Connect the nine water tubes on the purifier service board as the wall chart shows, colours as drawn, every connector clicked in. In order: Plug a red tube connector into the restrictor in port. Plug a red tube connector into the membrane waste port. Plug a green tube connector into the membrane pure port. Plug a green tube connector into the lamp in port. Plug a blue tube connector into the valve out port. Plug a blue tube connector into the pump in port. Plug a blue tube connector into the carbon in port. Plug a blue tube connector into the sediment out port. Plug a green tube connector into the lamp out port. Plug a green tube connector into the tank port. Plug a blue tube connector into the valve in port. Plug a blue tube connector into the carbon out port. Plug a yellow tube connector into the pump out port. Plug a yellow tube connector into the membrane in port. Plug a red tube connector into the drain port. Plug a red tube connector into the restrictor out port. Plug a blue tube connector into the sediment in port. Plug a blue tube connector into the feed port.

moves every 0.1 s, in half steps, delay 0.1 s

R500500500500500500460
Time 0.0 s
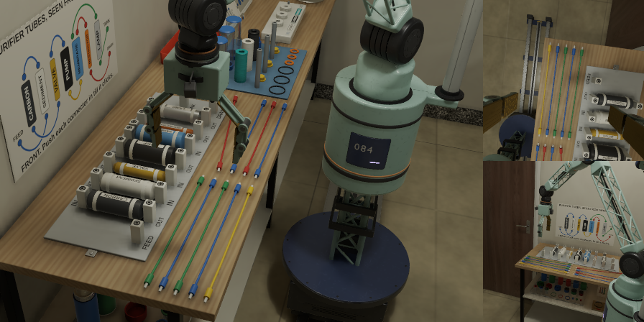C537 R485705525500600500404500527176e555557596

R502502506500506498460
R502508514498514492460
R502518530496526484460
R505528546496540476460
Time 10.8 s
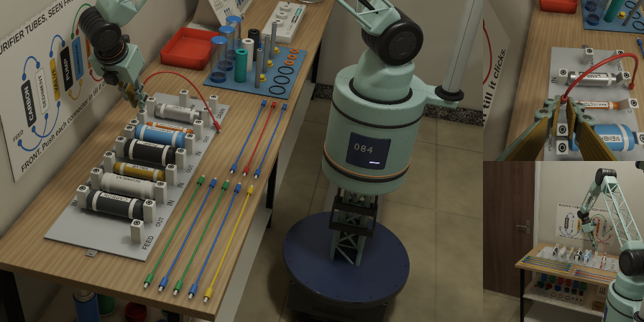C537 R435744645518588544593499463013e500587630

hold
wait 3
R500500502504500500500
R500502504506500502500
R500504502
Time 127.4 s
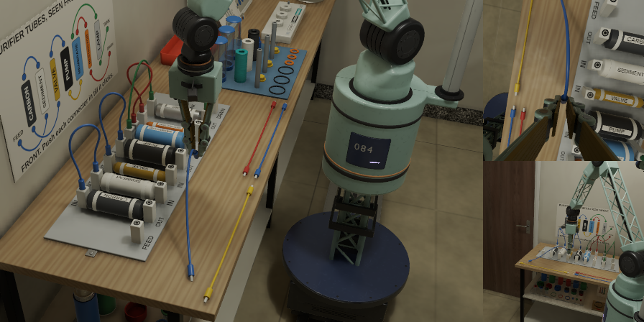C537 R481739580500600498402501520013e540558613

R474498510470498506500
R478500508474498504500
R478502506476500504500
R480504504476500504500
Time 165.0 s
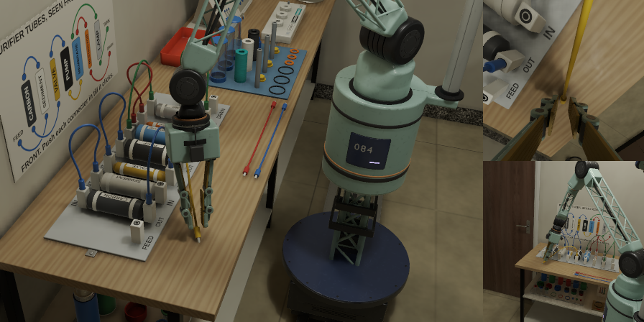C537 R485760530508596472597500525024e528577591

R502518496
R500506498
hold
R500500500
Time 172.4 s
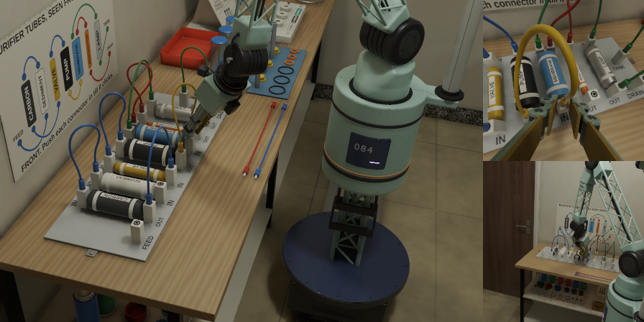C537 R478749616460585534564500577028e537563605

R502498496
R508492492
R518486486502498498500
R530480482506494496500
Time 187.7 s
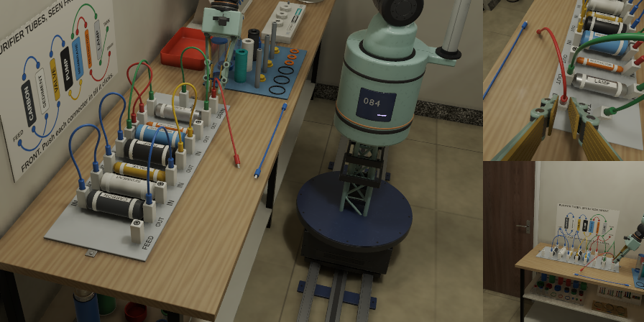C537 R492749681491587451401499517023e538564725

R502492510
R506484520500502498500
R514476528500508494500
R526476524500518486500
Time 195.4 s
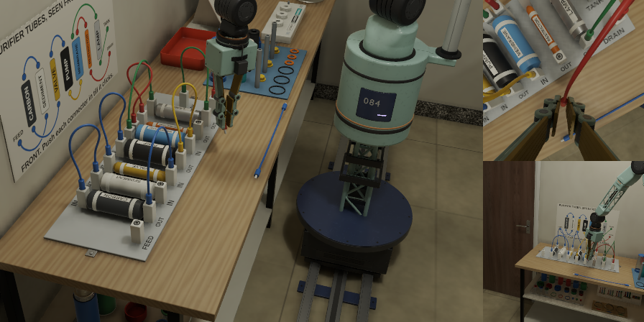C537 R500742622493600497581507558013e561564669

R466484529528472526500
R466486529530472526500
R466490531530472526500
R468494530530472526500
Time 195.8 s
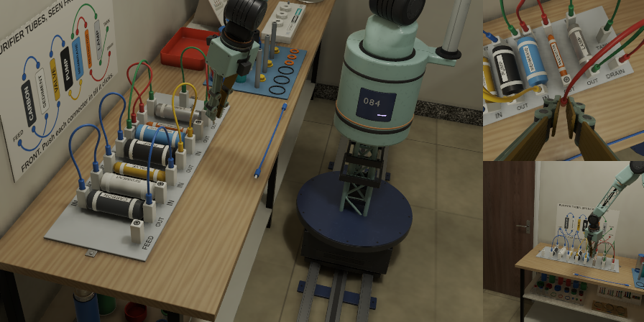C537 R492739628476596512565506575013e565563665

R468498528528472526500
R468508526524476522500
R474516522518482518500
R482516514510490512500
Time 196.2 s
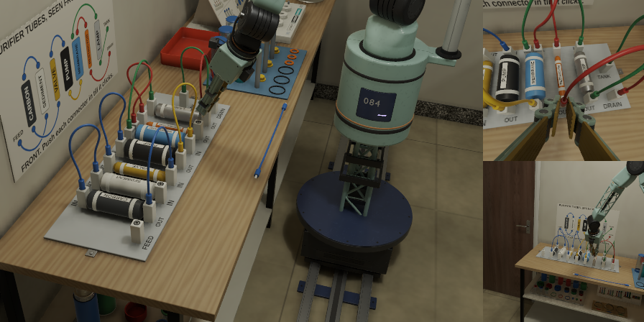C537 R486740634459588522549501587013e566565660

R492512508506496508500
R496508506
hold
hold
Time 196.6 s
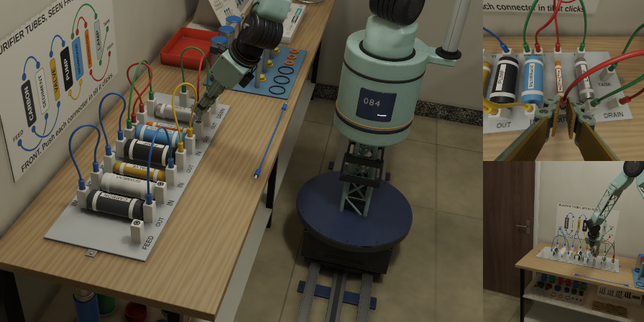C537 R484743636454585525546499589013e565568657

hold
R502506500
R502512500500500498500
R500514500
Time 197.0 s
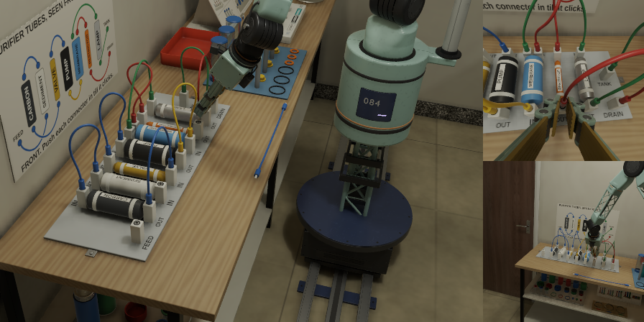C537 R484743636454585524546499589013e564568657

R500514500
R500514500498500500500
R500516500
R500518500
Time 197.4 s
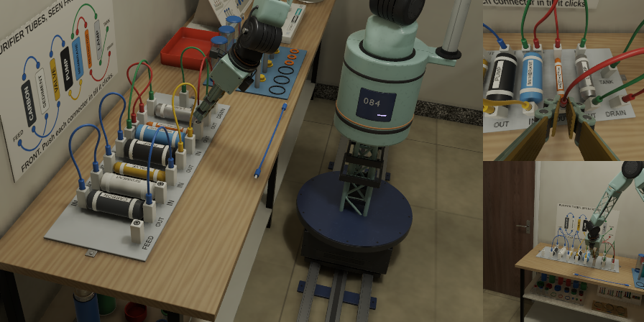C537 R484746636455586524546500589014e563570656

R500520500
R500520500
R500520500
R500518500
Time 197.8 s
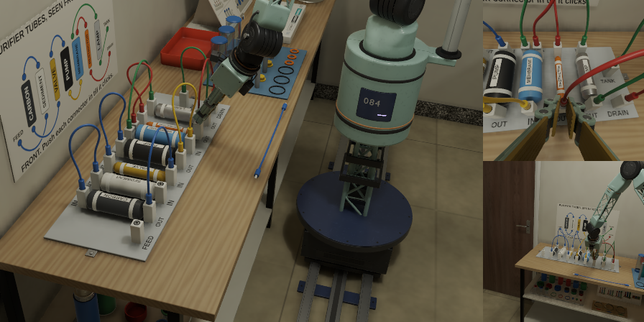C537 R484749636454585524546500589013e562572654

R500512500
R500504500
R500496500
R500494500
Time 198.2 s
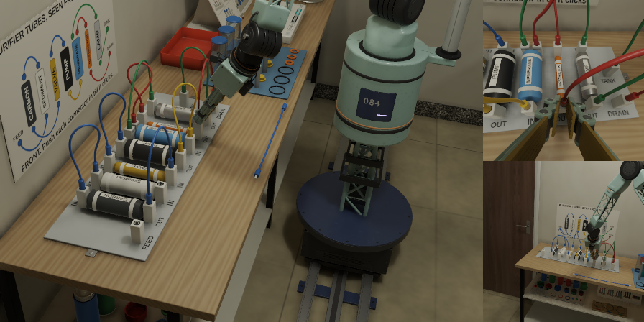C537 R484749636454586524546499589013e561572654

hold
hold
R502494498502500500514
R502494498500500500510
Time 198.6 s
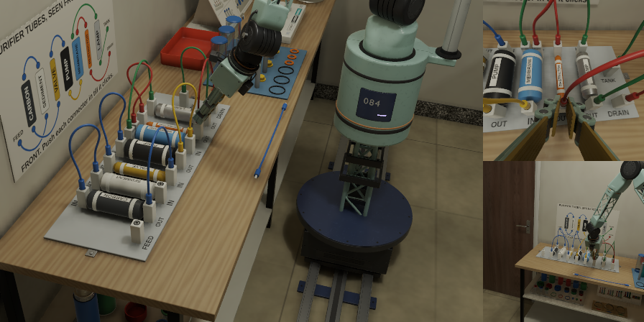C537 R484749636455586524546500589013e561572655

hold
R502496500
hold
hold
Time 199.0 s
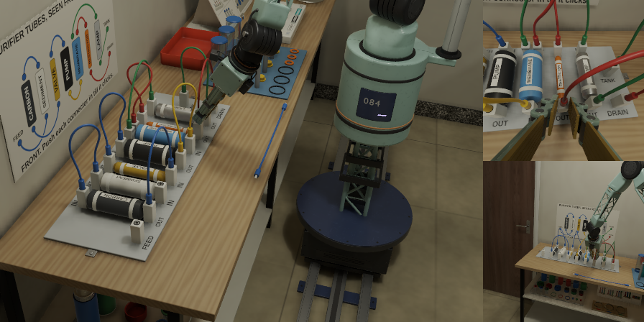C537 R484748636455586524546500589024e562571655

R504496498
R510490494
R522480488498502500500
R532468480492506496500
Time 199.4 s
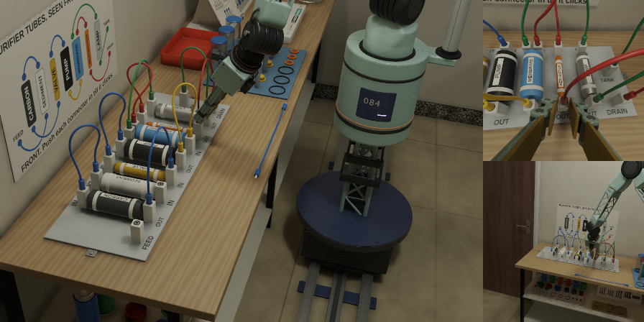C537 R485747635455586523546500589024e563571655

R534460473484512492500
R526454470474518486500
R515458464468522482500
R507460460464522483500
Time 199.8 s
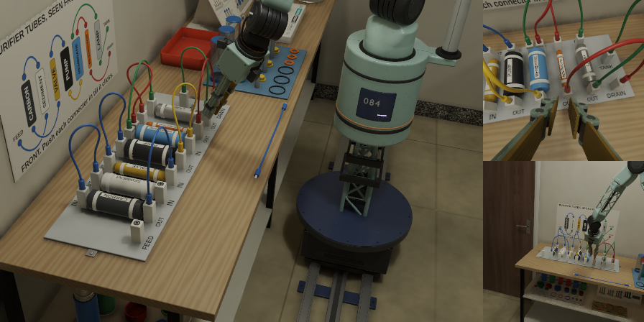C537 R492738629462591515555510583024e570563660

R503468456464522483500
R503476458466522483500
R505484458468520484500
R509492462468518486500
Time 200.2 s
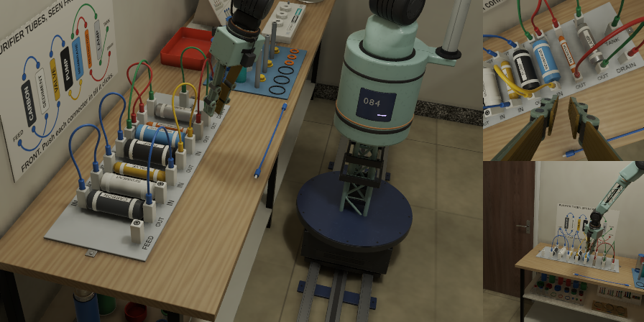C537 R493731620473596498570521568024e571558670

R514498468470516488500
R516502472474514488500
R516504476476512488500
R516506480478512490500
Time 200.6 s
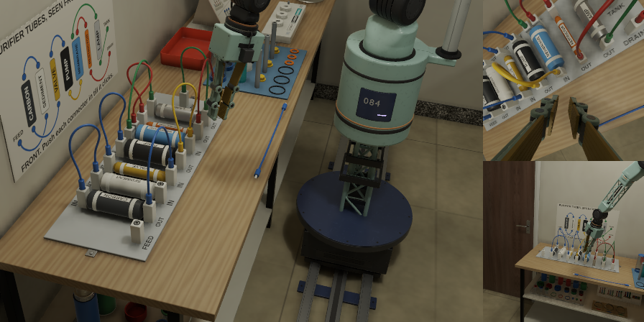C537 R496731613480596483580527554024e570557674

R514506484480512490500
R516506486480510490500
R514506488482510492500
R514506488484508492500
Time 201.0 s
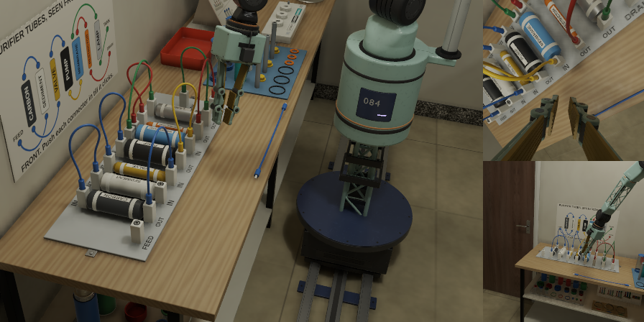C537 R500733609483594471586528543024e568557676

R514506488484508492500
R512508490484508492500
R514508492484508494500
R514508492484510494500
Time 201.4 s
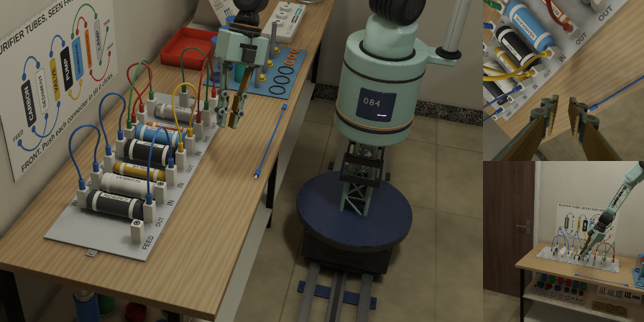C537 R503734607485591462590529534024e566557677

R516508490484510492500
R520510490482510490500
R522514490480512490500
R526516490476514490500
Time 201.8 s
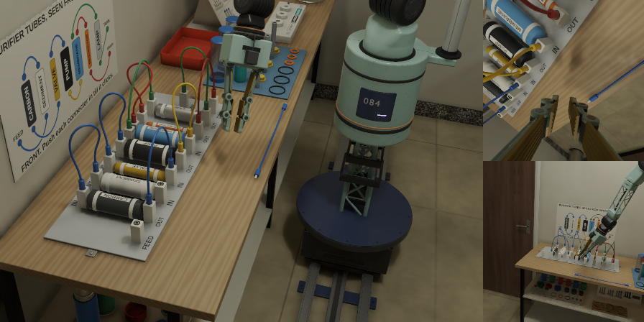C537 R507736605487587452594527523024e564558677

R528518488472516488500
R532524488468520486500
R540530485464522485500
R546534483458524483500
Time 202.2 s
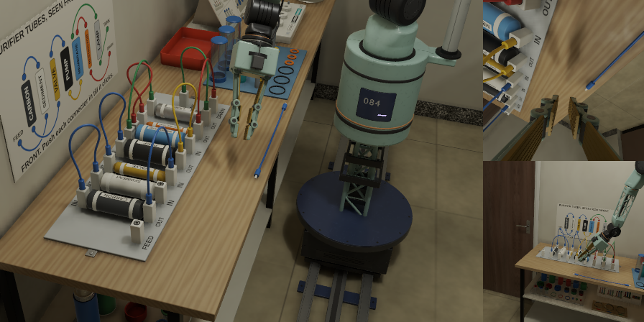C537 R514741602486577438598521504024e558563676

R546540485456526481500
R542542489460524483500
R536542491464520487500
R528536494472514488500
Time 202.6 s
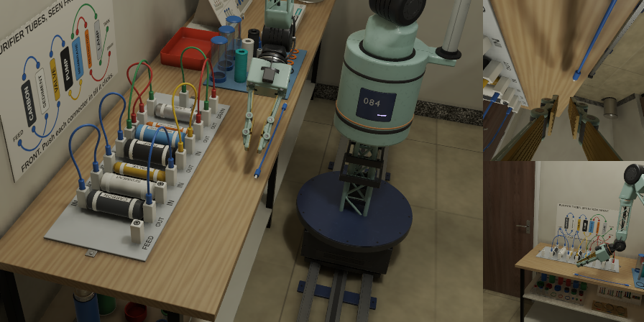C537 R523749600480559422598508481024e542578668

R520530496480510492500
R514518498488504494500
hold
hold
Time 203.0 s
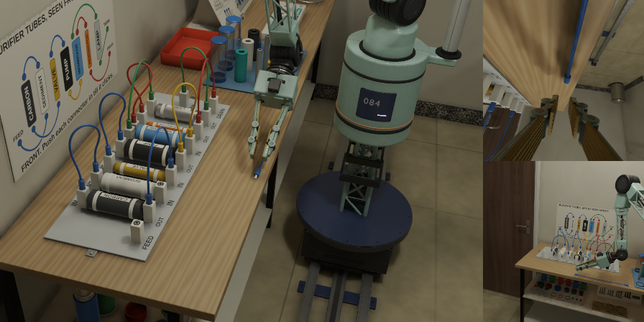C537 R526754599477551417596501474024e532594660

hold
R500500500498500500500
R500502500
R500518498
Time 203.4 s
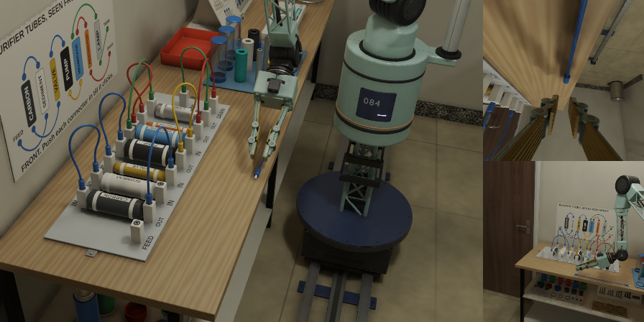C537 R527754599477550416597500474024e531595660

R500534498
R500548498
R500550500
R502540500
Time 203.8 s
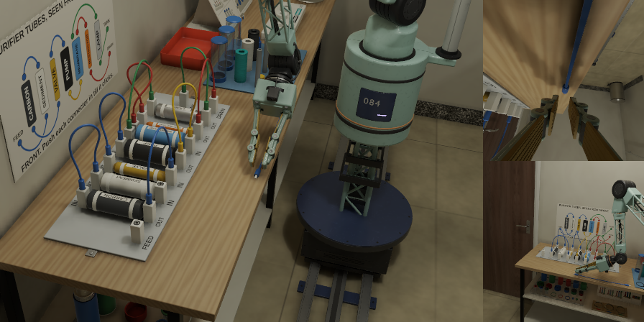C537 R526762599478550416597500474024e527603657

R502524500
hold
hold
R500500500502500500476
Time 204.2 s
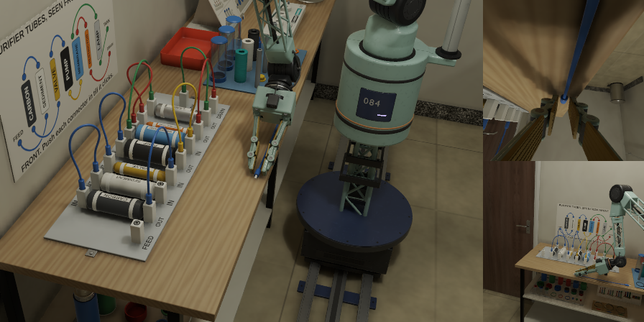C537 R527767599478550416597500474024e523610655

hold
R500500500500500500500
hold
hold
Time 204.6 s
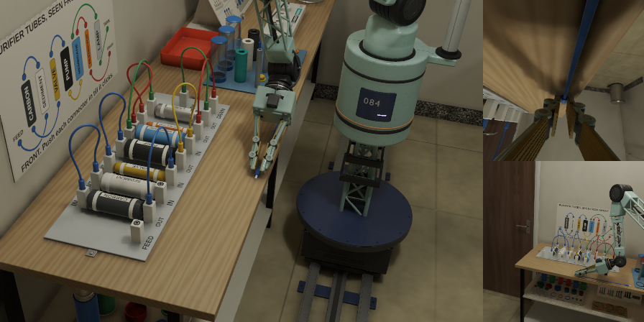C537 R527767599478550416597500474014e524609655

R500494500
R500486500
R500470500
R500454500
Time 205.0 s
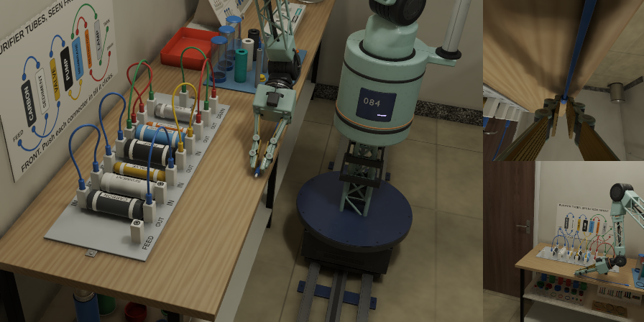C537 R527765599477550416597500474013e524608655

R500444500
R500440500
R500450500
R500466500
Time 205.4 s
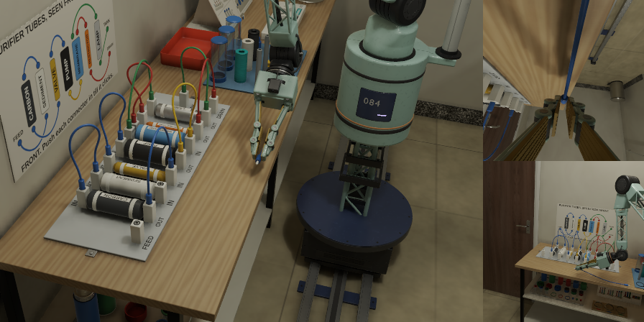C537 R527753599477550416597500474013e531595660

R498484498
R500494500
hold
R500500500
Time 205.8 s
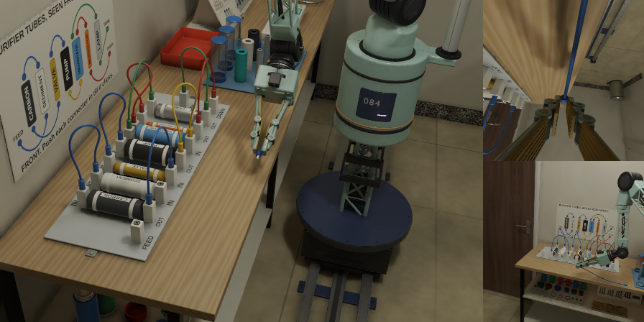C537 R527749599478550416597500474013e535590662

hold
R498494494502498500500
R498486484508496502500
R498474468516494502500
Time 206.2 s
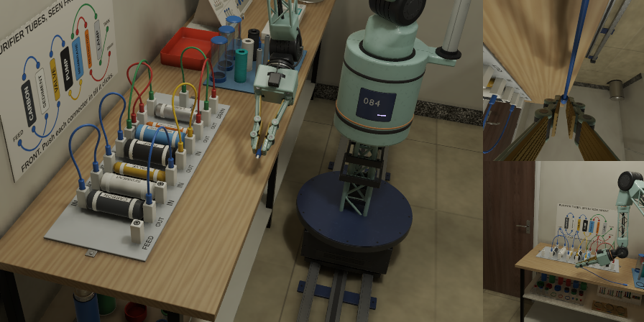C537 R526749598478550416597501475013e535589662

R497460452522492504500
R497450444528488506500
R495446438532488506500
R493448440530490506500
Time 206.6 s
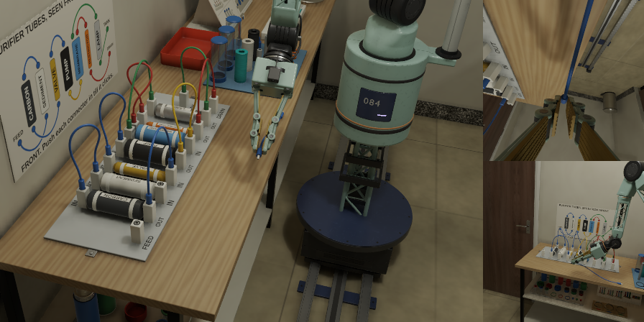C537 R526740587483562423598507484013e552574663

R493452444528492506500
R493458452522492506500
R493466458520492506500
R491470462516492506500
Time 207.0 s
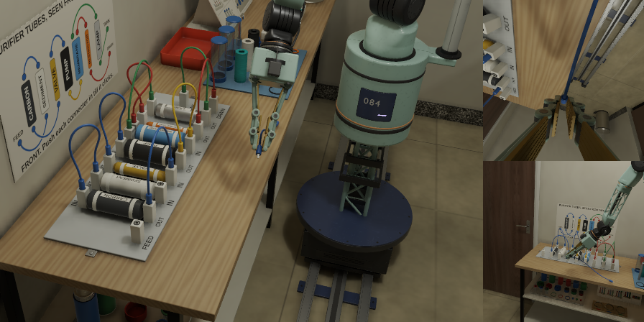C537 R524730575486575436599512493013e570560665

R493474466514494504500
R494476470510496504500
R494480474508496504500
R496484476508496502500
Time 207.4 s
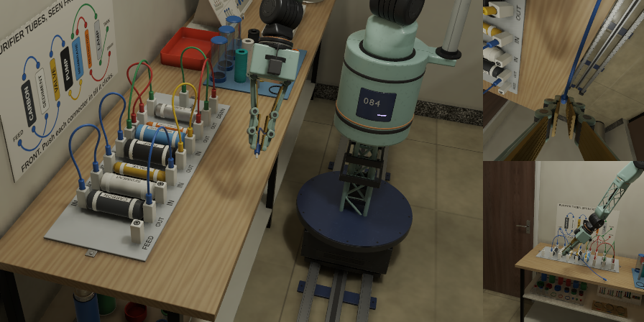C537 R523725568487581443599516499013e577558664

R496484478508496502500
R494484478508496502500
R494484480508496502500
R494486480508496502500
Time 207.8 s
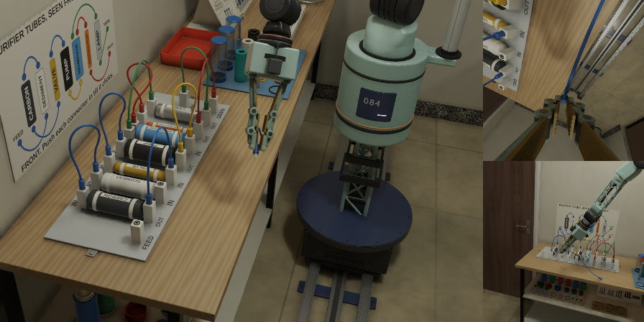C537 R522722563488585448599517504013e580557662

R494486478508496504500
R492486478508498504500
R492486478508498502500
R492484476510496502500
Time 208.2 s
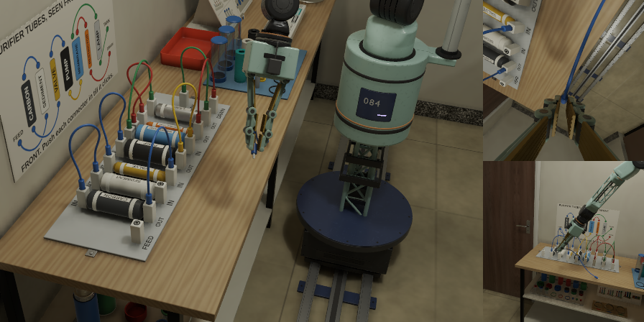C537 R520718559487587453598518507013e581557660

R490484474510494504500
R486484472512494504500
R482482470514494504500
R477480466516494504500
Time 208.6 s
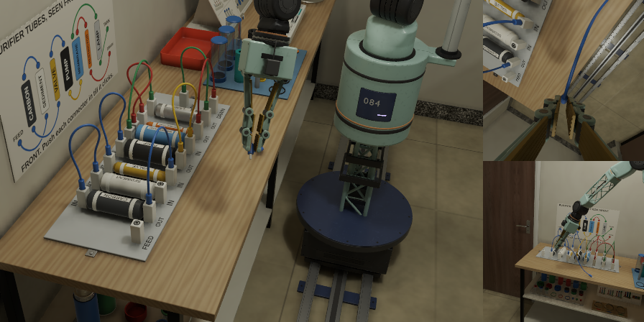C537 R518715553488591460597519514013e582559657

R473480462516494506500
R463486463518492506500
R451488465522490506500
R440496471524488508500
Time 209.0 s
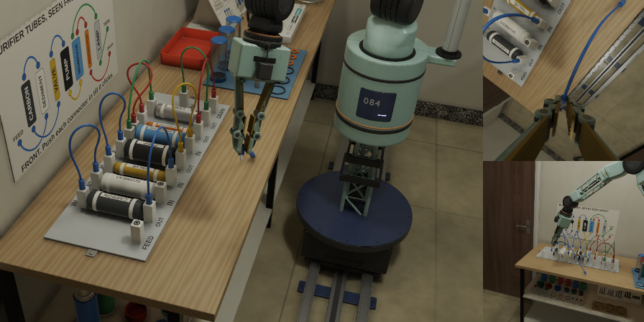C537 R512711546488595471596519521013e580565649

R430508479528488508500
R424520489530486510500
R418534501534484511500
R418544513538482513500
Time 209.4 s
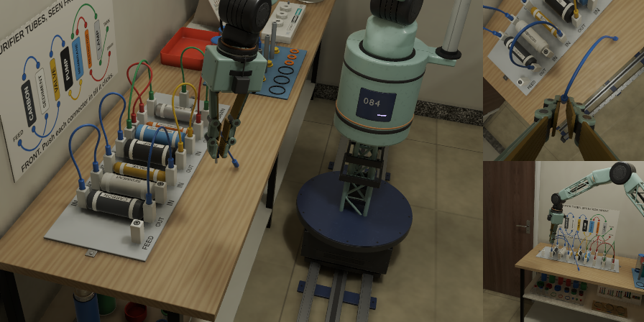C537 R495713542486599493592515536013e571579637

R420552521540482513500
R424560527540482513500
R429566533542480513500
R433570537540480513500
